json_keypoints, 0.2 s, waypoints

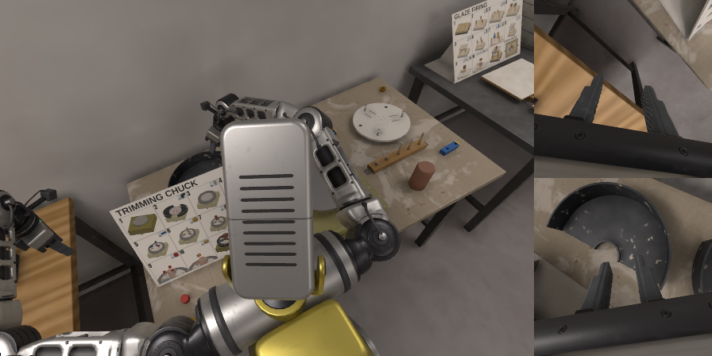R 636 -26 173, 25 39 -89, 64 -76 -15, 28. L 438 466 251, 0 0 -100, -87 -49 0, 48. Base. Camera -103 25 895, 57 -17 -80, -43 -89 -12
{"right": {"points": [605.1, -72.6, 279.1, 620.2, -8.1, 176.1, 650.9, -44.7, 169.0]}, "left": {"points": [437.5, 465.9, 370.9, 408.3, 449.1, 250.8, 467.4, 482.7, 251.0]}, "base": [0.0, 0.0, 0.000]}

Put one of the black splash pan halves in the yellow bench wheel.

{"right": {"points": [612.3, -90.3, 248.3, 642.7, -40.5, 140.7, 665.2, -83.2, 138.1]}, "left": {"points": [437.7, 465.8, 370.9, 408.4, 449.0, 250.9, 467.5, 482.6, 251.0]}, "base": [-0.1, 0.0, 0.000]}
